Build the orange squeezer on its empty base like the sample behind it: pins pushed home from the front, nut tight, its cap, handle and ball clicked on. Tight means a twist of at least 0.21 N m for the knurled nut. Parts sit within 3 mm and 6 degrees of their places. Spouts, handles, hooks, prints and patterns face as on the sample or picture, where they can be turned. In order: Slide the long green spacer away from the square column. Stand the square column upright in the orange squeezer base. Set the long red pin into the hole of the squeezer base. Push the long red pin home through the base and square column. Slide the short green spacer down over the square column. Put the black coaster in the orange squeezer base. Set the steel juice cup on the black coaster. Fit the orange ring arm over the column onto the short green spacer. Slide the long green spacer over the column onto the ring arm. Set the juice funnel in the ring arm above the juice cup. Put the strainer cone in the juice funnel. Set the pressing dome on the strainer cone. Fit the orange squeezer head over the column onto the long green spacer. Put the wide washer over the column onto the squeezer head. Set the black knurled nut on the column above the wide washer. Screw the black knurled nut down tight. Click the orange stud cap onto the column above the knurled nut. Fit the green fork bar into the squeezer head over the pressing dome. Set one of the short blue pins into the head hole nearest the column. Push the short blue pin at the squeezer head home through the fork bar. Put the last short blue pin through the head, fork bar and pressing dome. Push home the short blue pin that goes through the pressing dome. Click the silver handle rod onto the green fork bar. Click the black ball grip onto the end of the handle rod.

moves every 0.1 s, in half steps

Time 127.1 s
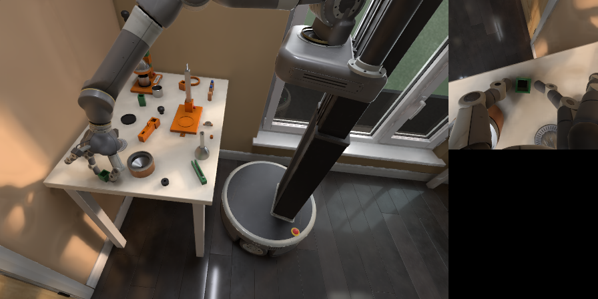C547 R405658363484595473408496540040t500467676i530624657m500530678r470625657e483528416

Rt500504499m500496499r500499501
Rt500511497i500497503m500485495r500495504
Rt500519493i500493506m500472489r500493506
R500496500t500525490i500493506m500465484r500493506
R500480500i500492506r500492506e499486508
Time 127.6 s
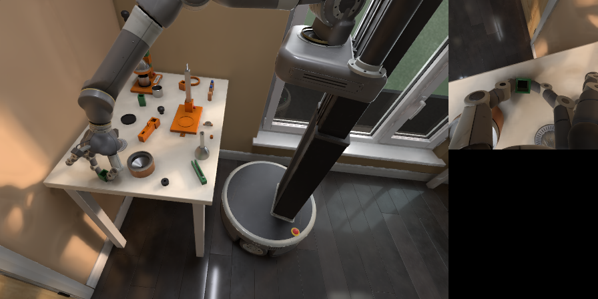C547 R405658363484595473408496540023t500475675i530619662m500522677r470619662e483528416

R500460500i500492506r500492506
R501434502i500492506r500492506
R503416508500498500500i500492505r500492505
R511414522500496500500i500493504r500492505
R523422538502494499500
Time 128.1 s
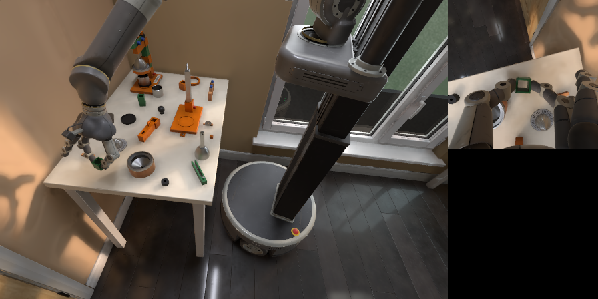C547 R406640365484595473408495539023t500476675i530606671m500522677r470606671e484511420

R533430555500492497500i500494504r500493504
R543436568499492498500i500493504
R549446580499492498500
R553452585500490497500i500499500r500497501
R553458585500490497500i500499500
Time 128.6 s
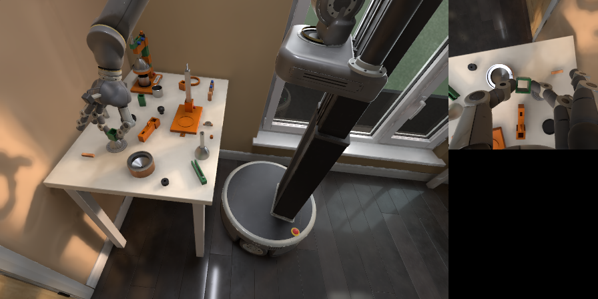C547 R418623384486595472405495532023t500476675i530599675m500522677r470599675e492490437

R554460587499490498500i500498500r500498501
R554462587499490498500i500497501r500497501e544456579
R554462587500492497500i500496501e548460574
R554462587500492497500
R553460585499492498500
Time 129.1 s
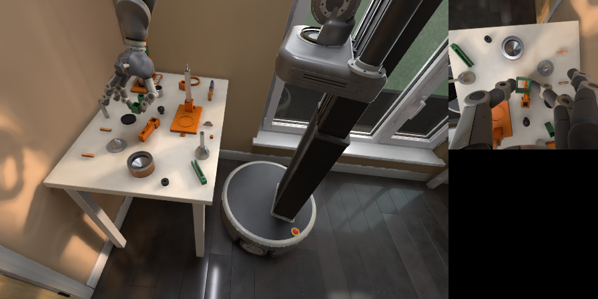C547 R433612407488595471403495524023t500476675i530594676m500522677r470595676e505476457

R554462587499492498500
R553462588500490497500
R554462587500490497500
R553462585499492498500
R554462587499492498500
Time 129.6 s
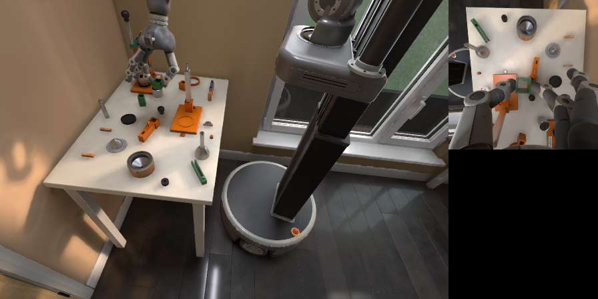C547 R449602431491595470401495516023t500476675i530594676m500522677r470595676e522466472

R554462587499492498500
R553462585500492497500
R550462585500492497500e565480534
R549466580499492498500
R545472574499494498500
